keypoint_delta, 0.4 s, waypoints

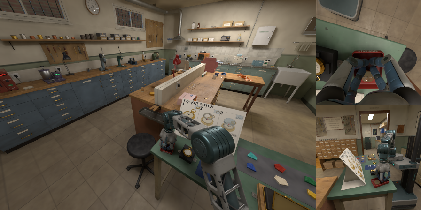R 67 632 478, 0 100 1, -43 -1 90, 11, tips 0 -11 158, 17 0 158, 0 20 158, -23 0 157. Base. Camera 658, 0 52 85, 100 0 0

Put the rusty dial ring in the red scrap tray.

R500500502496501509504501492t500501500i501500500m500491500r499500500
